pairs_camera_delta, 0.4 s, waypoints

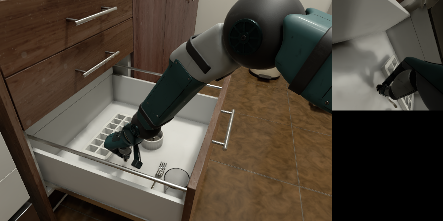R -140 146 770, 10 58 81, -96 -17 24, 0, tips 15 36 125, 17 50 125, 6 45 65. Camera 625, 6 -81 -58

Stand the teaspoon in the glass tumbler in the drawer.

position x=+1 y=-10 z=-7 rotation rx=-0.1 ry=+0.1 rz=-0.1 thumb thumb_x=+2 thumb_y=+10 thumb_z=-3 index index_x=+0 index_y=-2 index_z=-1 middle middle_x=+0 middle_y=+0 middle_z=+1
